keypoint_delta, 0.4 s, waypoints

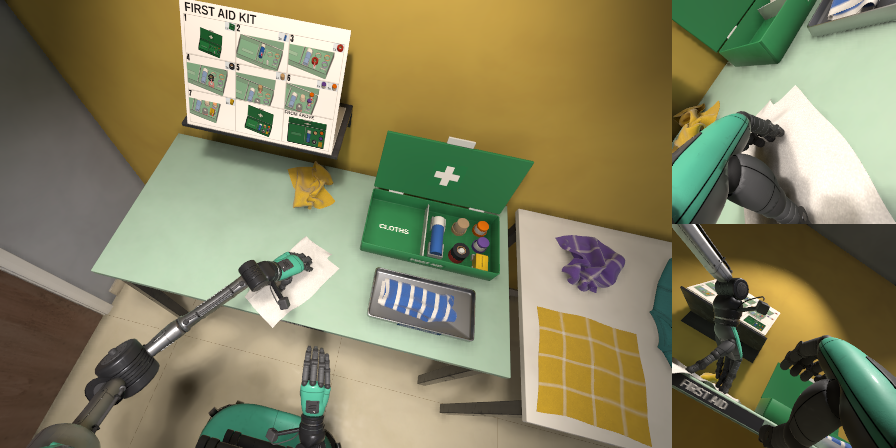R -17 988 124, 4 28 96, 2 -96 28, 68, tips 15 5 124, 21 88 125, 4 89 125, -13 89 122, -27 89 109. L -75 1006 360, 2 100 3, -75 4 -65, 96, tips 15 16 121, 21 -104 125, 4 -106 125, -13 -106 121, -28 -103 103. Base. Camera 1019, 5 87 48, 100 -5 0

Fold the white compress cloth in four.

R500500501500505498500496500t500500500i500500500m500500500r500500500l500502500 L498503493487500517514500478t499500499i500498500m500501500r500500500l500499499
